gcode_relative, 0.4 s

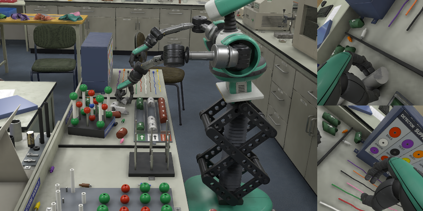R 504 -300 953, 0 0 -100, 100 -2 0, 28, tips 15 25 124, 24 68 126, 6 69 125, -9 41 66, -21 39 59. L 568 -89 818, -3 4 -100, -91 42 5, 37, tips 15 -22 124, 23 -74 126, 7 -74 126, -10 -43 56, -22 -42 51. Base. Camera 492 1932 1562, -5 -93 -36, -100 4 3

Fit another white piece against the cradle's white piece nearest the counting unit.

T1 G91 G1 X0.0 Y0.0 Z0.0 A0.0 B0.0 C0.0 S28.1
T2 G91 G1 X0.5 Y-0.9 Z0.3 A-1.2 B-0.8 C0.1 S61.0
T2 M100 (thumb) 0.0 11.6 0.0
T2 M100 (index) 0.0 -10.5 -0.1
T2 M100 (middle) 0.0 -10.6 0.0
T2 M100 (ring) 0.6 1.6 6.9
T2 M100 (little) 0.8 2.4 5.3
